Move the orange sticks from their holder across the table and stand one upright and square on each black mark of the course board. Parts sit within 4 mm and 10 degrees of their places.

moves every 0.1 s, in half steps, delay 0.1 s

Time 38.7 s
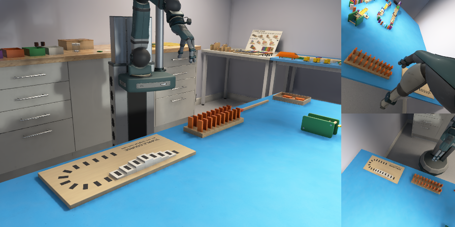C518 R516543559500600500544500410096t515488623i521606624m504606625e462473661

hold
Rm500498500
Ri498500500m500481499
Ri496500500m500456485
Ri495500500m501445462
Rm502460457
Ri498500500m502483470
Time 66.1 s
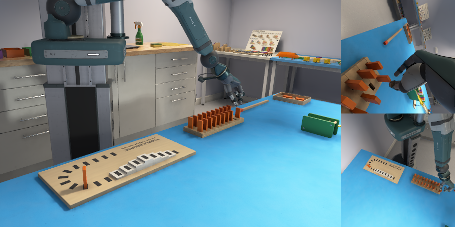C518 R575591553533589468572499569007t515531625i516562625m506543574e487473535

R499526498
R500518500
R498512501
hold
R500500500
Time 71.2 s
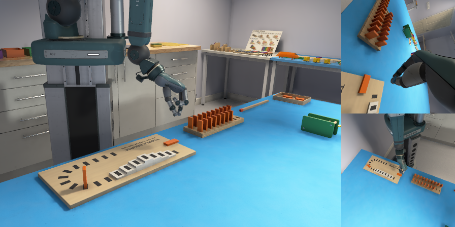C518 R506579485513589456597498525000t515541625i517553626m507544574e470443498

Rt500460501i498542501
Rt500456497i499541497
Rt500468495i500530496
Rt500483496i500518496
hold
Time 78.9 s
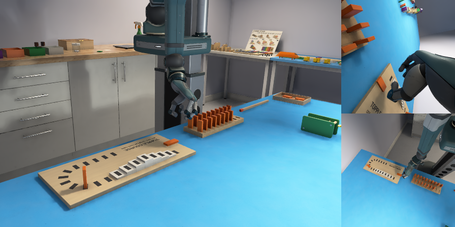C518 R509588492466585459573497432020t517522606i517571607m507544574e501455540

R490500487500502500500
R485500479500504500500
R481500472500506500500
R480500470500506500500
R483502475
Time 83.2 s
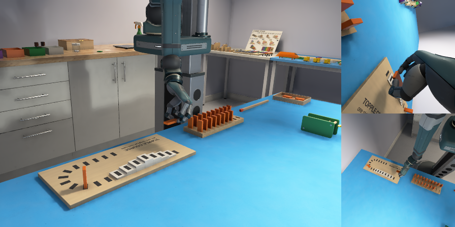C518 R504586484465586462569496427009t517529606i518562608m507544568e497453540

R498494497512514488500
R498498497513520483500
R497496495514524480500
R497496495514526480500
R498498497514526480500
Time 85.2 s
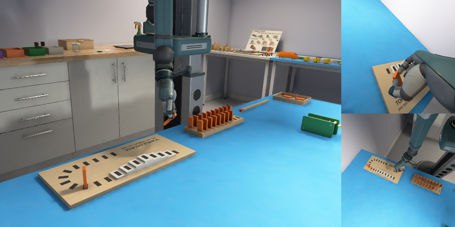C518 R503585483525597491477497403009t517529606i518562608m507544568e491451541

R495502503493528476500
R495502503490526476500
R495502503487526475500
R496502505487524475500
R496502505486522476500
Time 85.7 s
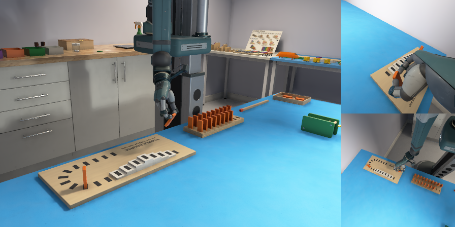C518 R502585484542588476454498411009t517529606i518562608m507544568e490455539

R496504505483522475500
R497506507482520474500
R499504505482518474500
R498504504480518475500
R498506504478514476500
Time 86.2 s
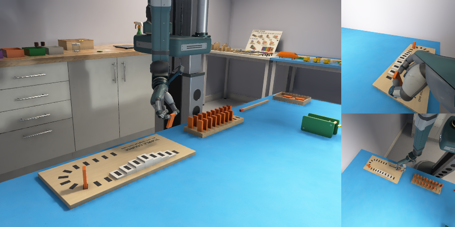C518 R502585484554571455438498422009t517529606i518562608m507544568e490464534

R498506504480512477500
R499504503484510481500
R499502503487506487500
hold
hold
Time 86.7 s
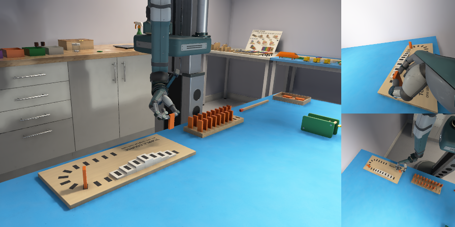C518 R502586484560554441431498428009t517529606i518562608m507544568e490473531

R500500500499500498500
hold
R500500500500500500500
hold
B500500505
B500500513
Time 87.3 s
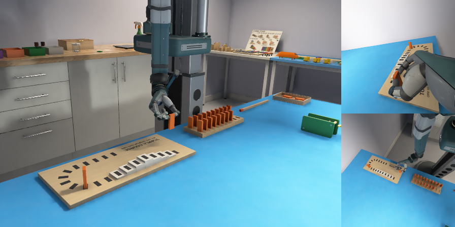C518 R503586484560553441431498428009t517529606i518562608m507544568e490473531

B500500523
B500500532
R501500502 B500500541
B500500550
B500500557
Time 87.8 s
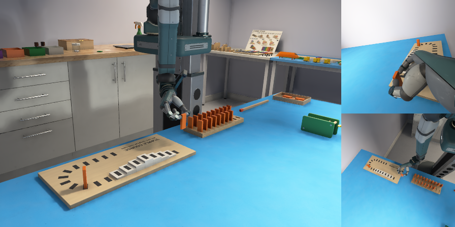C518 R517586486566553448439498421009t517529606i518562608m507544568e502473531

B500500564
R502500499 B500500570
B500500575
B500500578
R501498502500500500500 B500500581
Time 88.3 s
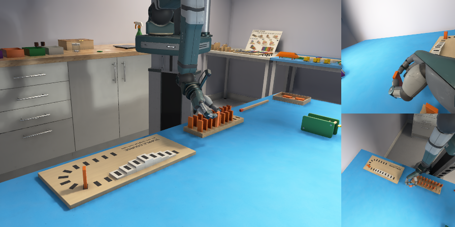C518 R555586498578553468463498407009t517529606i518562608m507544568e525473536

B500500583
B500500585
B500500584
B500500583
B500500580
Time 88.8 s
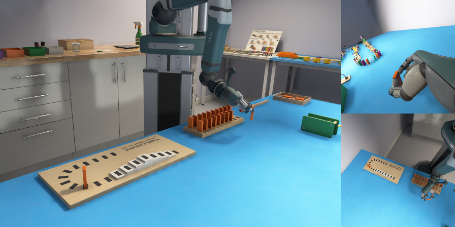C518 R587586519584553491490498400009t517529606i518562608m507544568e550473550

B500500577
B500500571
B500500566
R497500499 B500500559
B500500552
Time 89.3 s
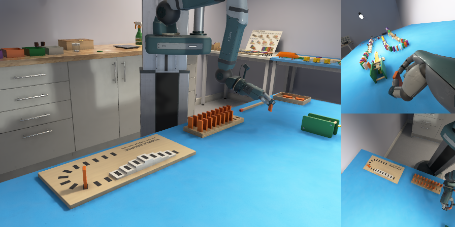C518 R613586549583553515519498402009t517529606i518562608m507544568e567473566

B500500544
B500500535
B500500526
R499500498 B500500517
hold
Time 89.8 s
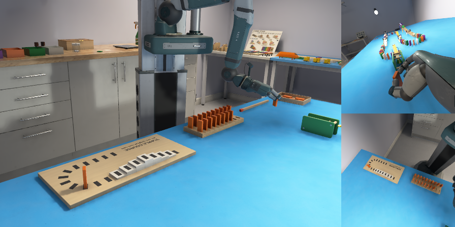C518 R620586563581553524530498405009t517529606i518562608m507544568e573473575

R499500498 B507500502
B516500500
B521500500
B515500500
hold
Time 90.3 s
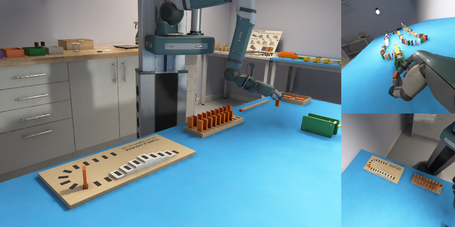C518 R623586557581553525530498405009t517529606i518562608m507544568e576473569

R499498505500500500500
R498498501
hold
hold
hold
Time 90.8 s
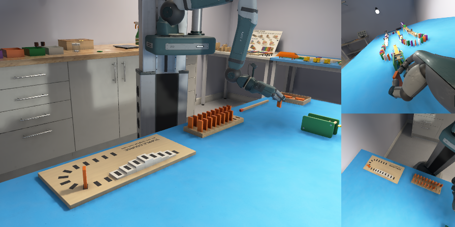C518 R623586558581553525530498405009t517529606i518562608m507544568e576473569

hold
hold
R490500494500502500500
R478500487500504500500
R462500476500508500500
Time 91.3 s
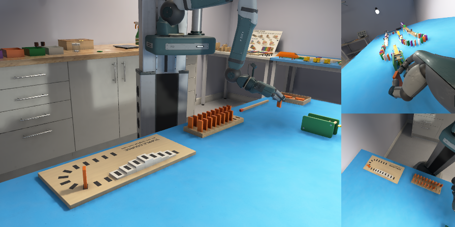C518 R621586557581553524529498404009t517529606i518562608m507544568e575473568

R447500466500512500500
R430500456500518500500
R417500447500522500500
R413500440500524500500
R416500436500526500500
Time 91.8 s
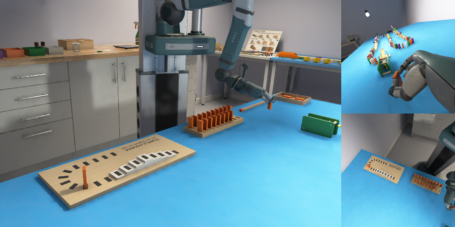C518 R602585544584554510513498401009t517529606i518562608m507544568e569474556

R423500429500526500500
R428500422500526500500
R429502419500528500500t499502499
R425500421500528500500m500500499
R423500425500528500500
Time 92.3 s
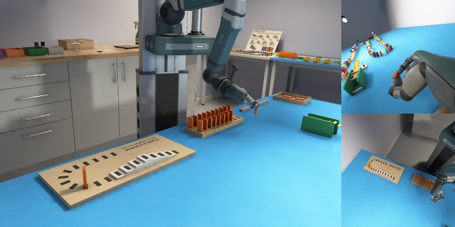C518 R585586526584553492491499400009t517529606i518562608m507544568e556475541

R419500430500528500500
R416500433498528501500
R412500438498528501500
R410500442500528500500
R406500447500528500500
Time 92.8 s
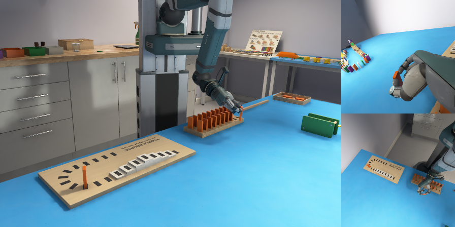C518 R562586506579553470465499406009t517529607i518562608m507544567e539475530

R403500451498528501500
R402500456498528501500
R400500462500528500500
R398500465500528500500
R397500468500528500500
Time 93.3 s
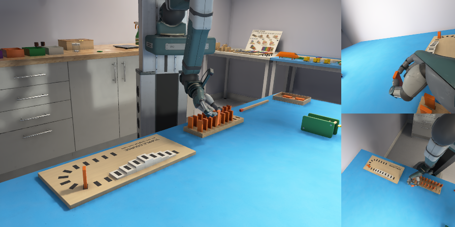C518 R537586494569553451443499418009t517529607i518562608m507544567e520475522

R397500468500526500500
R402500460501526502500
R405500450501524502500
R408498443498522501500
R408498443498522501500
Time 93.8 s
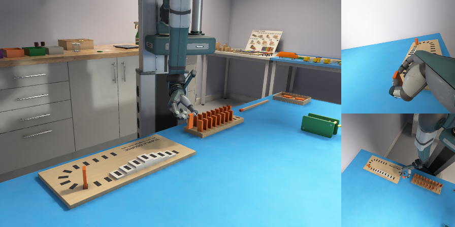C518 R512586482557553437426498432009t517529607i518562608m507544567e502474521

R408500443500520500500m500501499
R408500443500520500500
R408500443501518502500
R408500443501518502500
R408500443500516500500
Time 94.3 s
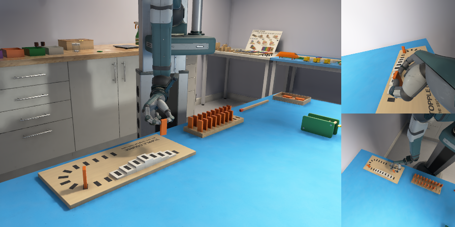C518 R491586467546553429417498444009t517529607i518562608m507545566e488473522

R408500443500516500500
R408498443500514500500
R408498443501514502500
R409500445501514502500
R408500443500512500500
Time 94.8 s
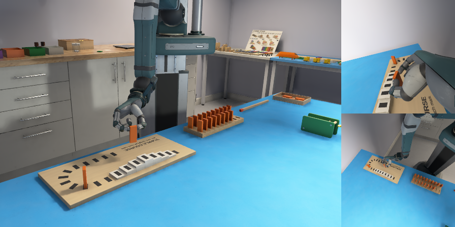C518 R468586451536553424410498456009t517529607i518562608m507545566e478475523

R408498443500512500500
R408498443500512500500
R409498445500510500500
R409500445501510502500
R413500447501510502500
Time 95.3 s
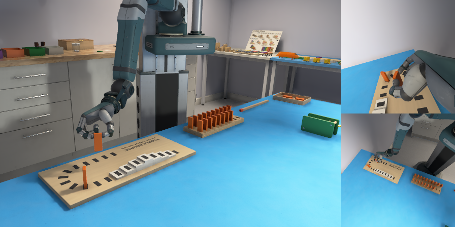C518 R445586435529553420406499465009t517529607i518562608m507545566e470483525

R420500452500508500500
R436500463500506500500
R451498473500504500500
R473498486
R489500497t500501499
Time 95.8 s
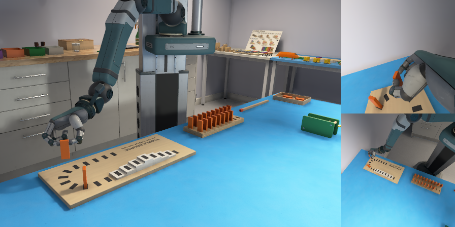C518 R428586424524553419404499471009t517529607i518562608m507545566e465491525

Rm500499501
hold
R500500500500500500500
R500500493m500500501
R502502485
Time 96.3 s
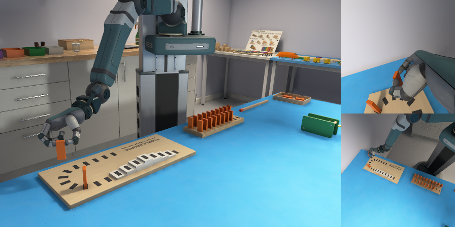C518 R428586424524553419404499471009t517529606i518562608m507544567e465491525

R502518487
R501534495500500500500
R500540500
R500540500
R501536502
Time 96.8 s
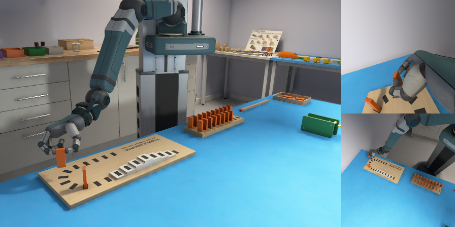C518 R428592422524553419405499470009t517529606i518562608m507544568e466500525

R501530502
R498518501
R498510501
R500504500
R500502500
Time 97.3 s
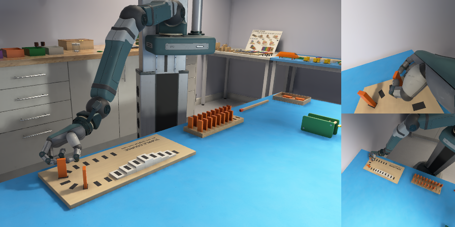C518 R428598422524553419405499470009t517529606i518562608m507544568e466505525

hold
hold
Ri501498500
Rt499500500i500499500
Rt500498500i500502500
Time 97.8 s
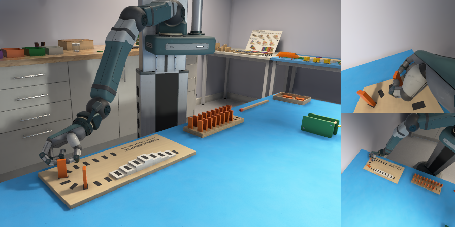C518 R428598422524553419405499470009t517529607i518563608m507544568e466505525

Rt499495500i499504499
Rt499491501i498510499m500500502
Rt500493501m500500504
Rt500497500i499505500m500500505
hold
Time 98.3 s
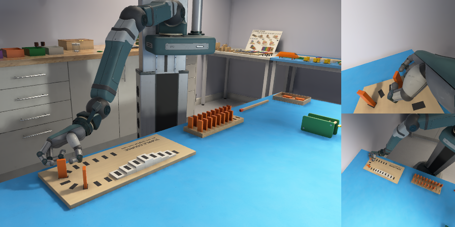C518 R428598422524553419405499470023t516520607i517572608m507544572e466505525

R500492500m500500502
R500478500
R500464500m500500501
R500452500
R500452500
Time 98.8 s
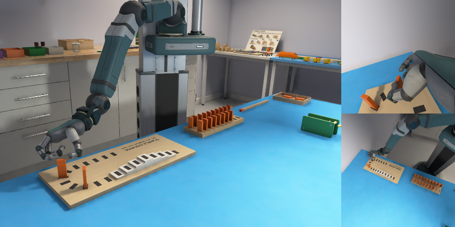C518 R428591422524553419404499470022t516521607i517572608m507544574e465498525

R502460499
R502476499
hold
hold
hold
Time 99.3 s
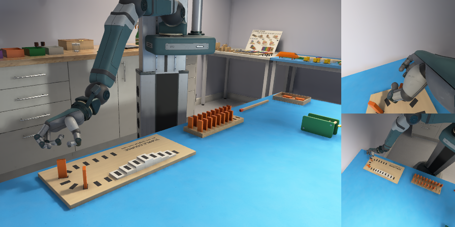C518 R428586422524553419405499470022t516521607i517573608m507544574e466493525

Rt501500501i500501502
Rt501496508i498508510
Rt502484516i498520516
Rt501474515i499526513
Rt499473507i501519505
Rt499484501
Rt498494499i501505499
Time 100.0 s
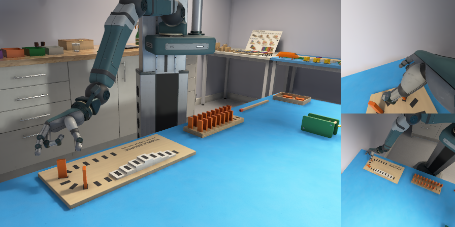C518 R428586422524553419405499470065t517492624i515601625m507544574e466493525

Rt498497499
hold
hold
hold
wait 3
R501498502t500502501i500498501
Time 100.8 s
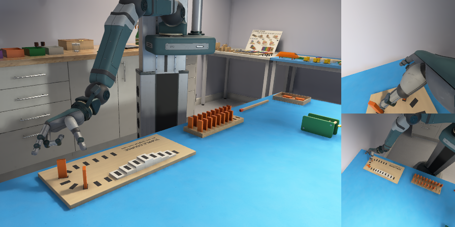C518 R428586422524553419405499470072t515488623i516605624m507544574e466493525

R510498506503498501500t500517502i499483502
R522498513504496502500
R539500523508494502500i500488500
R556498532511490503500t500508499i500492499
R576498541515486505500t500510500i500490500
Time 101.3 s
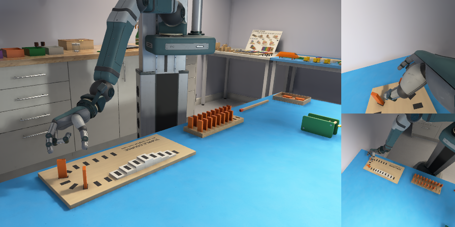C518 R437585428527559424406498465042t515507625i515585625m507544574e468486525

R590498549518482508500t500511500i500488500
R596498552521480508500t500511500i500488500
R598496551521478508500t500509500i500495500
R600498550520476509500t500509500i500494500
R601498552520476509500t500500499i500495499
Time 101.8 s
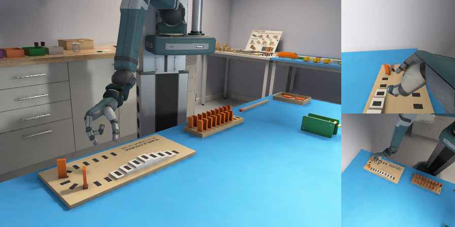C518 R459585441534572439414498450022t515521625i515573626m507544574e476471525

R601498552519474512500t501502499i501491499m500500497
R601498552519472512500t500502500i500498500m499500500
R601498552517470513500t500506500i500497500m500500499
R602498551517468513500t500502500i500503500m500500502
R600498550515466514500i500502500
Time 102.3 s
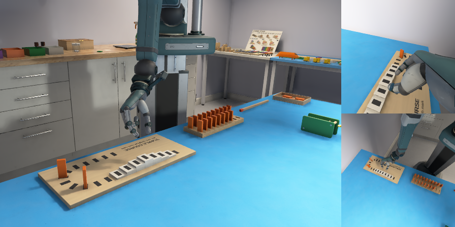C518 R484585456537584460429498429015t515525624i515567625m506543573e488460527

R597498549515466514500
R593498547514466515500
R591498544511466514500
R588500543509466515500
R586500542509464515500
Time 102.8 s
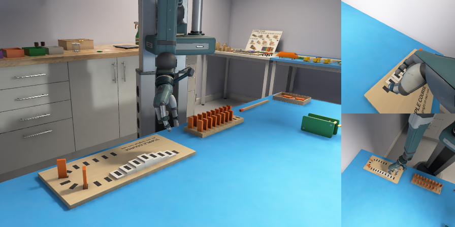C518 R508585471532593482457498410017t515524624i515569625m506544574e500453529

R583500542508464514500
R580498541506466515500
R579498539504464514500
R577498540504464514500
R575498539504464514500
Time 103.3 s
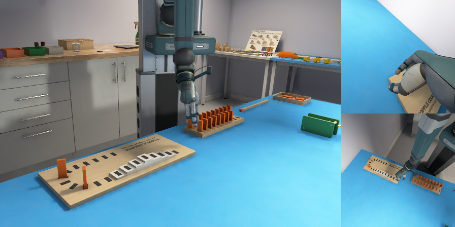C518 R526585481523597494485498401017t515524624i515569625m506544574e512449533

R574500538502464515500
R572500539501464513500
R572500539500466512500
R572500539498464513500
R569500538498464513500
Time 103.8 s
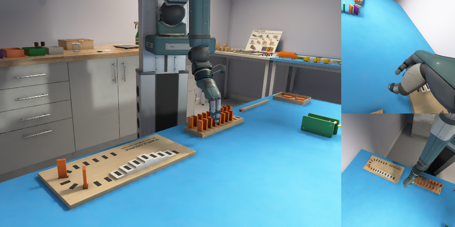C518 R543585492511599500518498402017t515524624i515569625m506544574e523448537

R566500537498464513500
R567500539497464511500
R567500539495464512500
R567500539494464510500
R566500540494464510500
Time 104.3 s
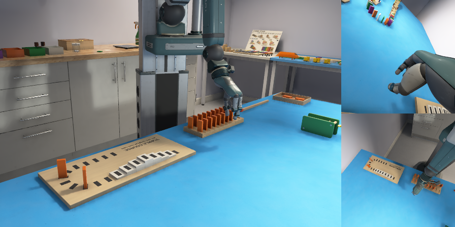C518 R561585502498600497552498415017t515524624i515569625m506544574e534447542

R566500540493464511500
R566500540492464510500
R566500540492464510500
R564500541492464510500
R565500543491464508500
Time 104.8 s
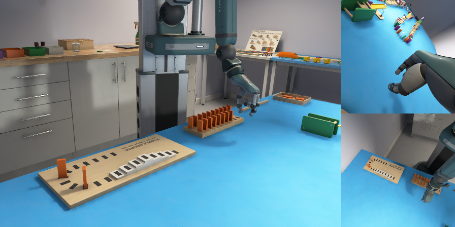C518 R577585512491599487577499437017t515524624i515569625m506544574e544447548

R568500544490464506500
R568500544490464506500
R566500545488464507500
R566500545487464505500
R567500546487466505500
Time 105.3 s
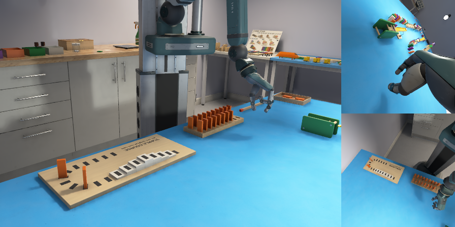C518 R594585523491596473594499465017t515524624i515569625m506544574e553448556

R570500547486466504500
R571502549485466502500
R572502550485466502500
R571500549485468502500
R564500546487470501500
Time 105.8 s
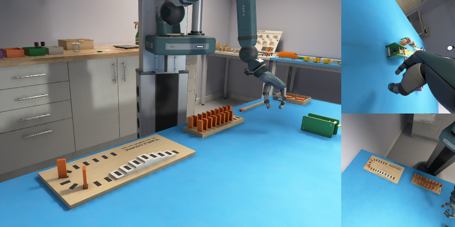C518 R610585533498592460600498493017t515524624i515569625m506544574e562451565

R553500538488476500500
R538502529493482500500
R522500517
R509500507499496498500
hold
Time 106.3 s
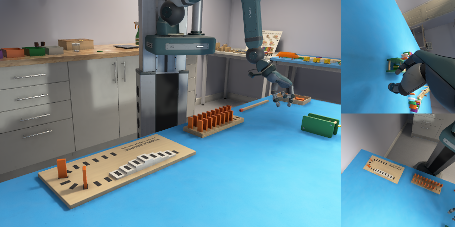C518 R619585539504589454600498506017t515524624i515569625m506544574e566453569

R501500502500500500500
hold
hold
hold
B498500494
B494500485
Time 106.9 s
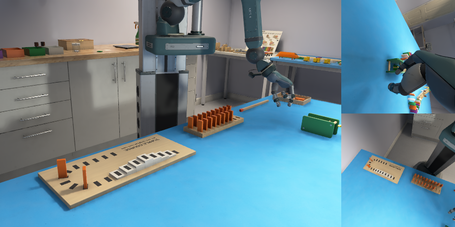C518 R619585539504589454600498506017t515524624i515569625m506544574e566453569

B490500473
R497498499 B486500462
B482501452
R497500499 B478501443
B475501436
